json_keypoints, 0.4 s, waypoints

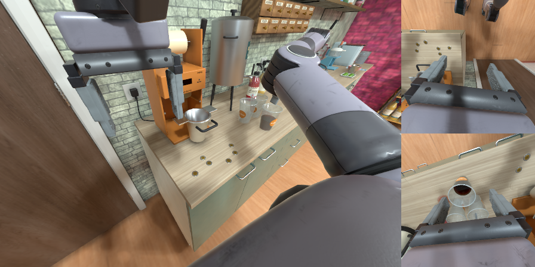R 462 -603 195, 13 2 -99, -9 100 1, 94. L 339 -46 322, 0 0 -100, 0 100 0, 94. Camera 135 -39 435, 70 -36 -62, -46 -89 0
{"right": {"points": [446.6, -605.6, 313.6, 467.0, -660.1, 194.2, 457.0, -546.6, 195.1]}, "left": {"points": [338.6, -45.8, 442.4, 338.7, 10.9, 322.3, 338.8, -103.1, 322.6]}}

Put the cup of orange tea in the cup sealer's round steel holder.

{"right": {"points": [483.4, -620.5, 274.4, 508.6, -675.3, 156.0, 497.1, -561.9, 155.9]}, "left": {"points": [338.7, -46.0, 442.4, 338.6, 10.8, 322.3, 338.8, -103.2, 322.5]}}
